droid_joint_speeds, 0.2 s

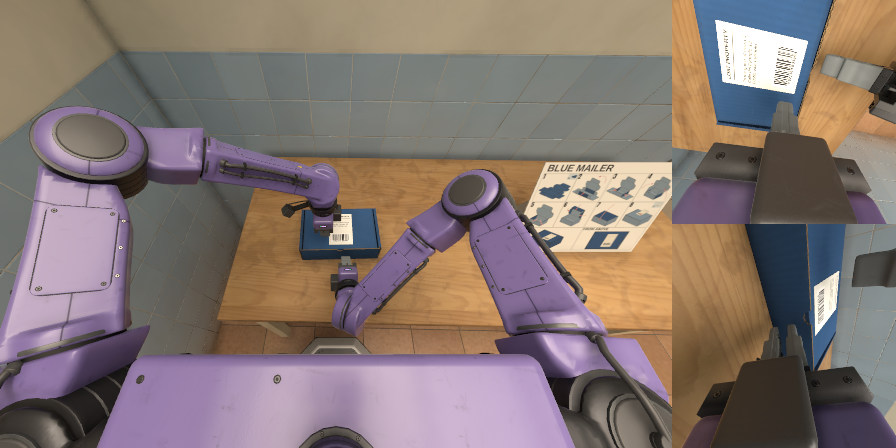R joints 90 4 43 122 -123 -113 89, 391 -30 53, 82 1 -57, 57 2 82, 12. L joints 113 14 52 99 -51 -67 0, 459 32 126, 0 0 -100, -100 -2 0, 0. Torso joints 777. Base. Head 0 57. Camera 119 0 700, 54 0 -84, 0 -100 0

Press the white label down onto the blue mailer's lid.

[0.26, 0.20, 0.01, 0.25, -0.07, 0.39, -0.29, 0.87, 0.04, 0.16, -0.01, 0.12, -0.04, 0.03, -0.05, 1.00, 0.001, 0.000, 0.000, 0.00, 0.00, 0.00]
